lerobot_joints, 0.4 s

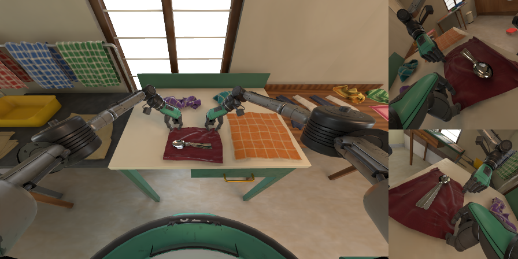R joints 72 24 -90 49 121 -65 -75, 535 -97 864, -13 0 -99, 3 100 0, 13, tips 16 27 123, 16 67 124, 7 43 72, -10 40 64, -21 39 58. L joints 63 20 -67 44 101 -74 -75, 542 103 864, -13 0 -99, -1 100 0, 12, tips 16 -28 123, 16 -66 124, 6 -44 72, -10 -40 64, -21 -39 58. Torso joints 339. Base. Head 0 48. Camera 95 0 1392, 64 0 -77, 0 -100 0
{"right_j1.pos": 71.6, "right_j2.pos": 24.0, "right_j3.pos": -89.6, "right_j4.pos": 48.8, "right_j5.pos": 120.5, "right_j6.pos": -64.5, "right_j7.pos": -74.8, "right_grip.pos": 13, "right_thumb_x.pos": 15.6, "right_thumb_y.pos": 27.2, "right_thumb_z.pos": 123.3, "right_index_x.pos": 15.8, "right_index_y.pos": 66.6, "right_index_z.pos": 124.0, "right_middle_x.pos": 6.6, "right_middle_y.pos": 43.3, "right_middle_z.pos": 72.3, "right_ring_x.pos": -9.7, "right_ring_y.pos": 40.2, "right_ring_z.pos": 64.2, "right_little_x.pos": -21.3, "right_little_y.pos": 39.2, "right_little_z.pos": 58.4, "left_j1.pos": 63.2, "left_j2.pos": 20.2, "left_j3.pos": -67.1, "left_j4.pos": 43.6, "left_j5.pos": 101.3, "left_j6.pos": -73.8, "left_j7.pos": -75.5, "left_grip.pos": 12, "left_thumb_x.pos": 16.1, "left_thumb_y.pos": -28.1, "left_thumb_z.pos": 123.2, "left_index_x.pos": 16.1, "left_index_y.pos": -65.6, "left_index_z.pos": 124.1, "left_middle_x.pos": 6.1, "left_middle_y.pos": -43.7, "left_middle_z.pos": 72.4, "left_ring_x.pos": -9.6, "left_ring_y.pos": -39.9, "left_ring_z.pos": 64.1, "left_little_x.pos": -21.1, "left_little_y.pos": -39.1, "left_little_z.pos": 58.2, "t1.pos": 339.4, "forward.pos": 0.0, "left.pos": 0.0, "turn_left.pos": 0.0, "pan.pos": 0.1, "tilt.pos": 48.1}

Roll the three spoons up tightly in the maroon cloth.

{"right_j1.pos": 71.3, "right_j2.pos": 23.2, "right_j3.pos": -89.5, "right_j4.pos": 48.0, "right_j5.pos": 120.4, "right_j6.pos": -64.4, "right_j7.pos": -75.0, "right_grip.pos": 0, "right_thumb_x.pos": 16.5, "right_thumb_y.pos": 42.1, "right_thumb_z.pos": 119.9, "right_index_x.pos": 17.0, "right_index_y.pos": 53.0, "right_index_z.pos": 121.1, "right_middle_x.pos": 6.6, "right_middle_y.pos": 43.3, "right_middle_z.pos": 68.5, "right_ring_x.pos": -9.7, "right_ring_y.pos": 40.2, "right_ring_z.pos": 60.4, "right_little_x.pos": -20.5, "right_little_y.pos": 39.7, "right_little_z.pos": 54.9, "left_j1.pos": 63.0, "left_j2.pos": 19.8, "left_j3.pos": -67.2, "left_j4.pos": 43.6, "left_j5.pos": 101.1, "left_j6.pos": -73.4, "left_j7.pos": -75.3, "left_grip.pos": 0, "left_thumb_x.pos": 16.2, "left_thumb_y.pos": -43.2, "left_thumb_z.pos": 120.0, "left_index_x.pos": 17.1, "left_index_y.pos": -50.9, "left_index_z.pos": 120.9, "left_middle_x.pos": 6.1, "left_middle_y.pos": -43.6, "left_middle_z.pos": 68.6, "left_ring_x.pos": -9.6, "left_ring_y.pos": -39.8, "left_ring_z.pos": 60.1, "left_little_x.pos": -20.1, "left_little_y.pos": -40.1, "left_little_z.pos": 54.7, "t1.pos": 339.2, "forward.pos": -0.2, "left.pos": 0.0, "turn_left.pos": 0.0, "pan.pos": 0.0, "tilt.pos": 48.1}
